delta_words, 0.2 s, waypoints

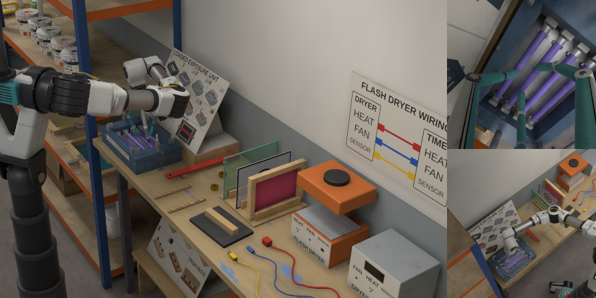R -283 1268 2283, 12 99 9, -78 15 -61, 45, tips 0 -13 200, 32 18 198, -32 18 199. Base. Camera 1331, 1 50 86, 100 -1 0

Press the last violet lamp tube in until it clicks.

R right 2 down 12 tipaway 0 open 2t500493500i498500501m502499501 B500500500
